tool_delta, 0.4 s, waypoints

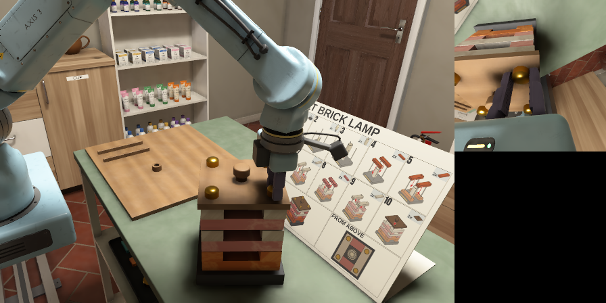R 91 335 502, 0 100 0, 16 0 -99, 25. Base. Camera 544, 1 46 89, 100 -2 0

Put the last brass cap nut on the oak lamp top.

R496501496500500536490 B500500500
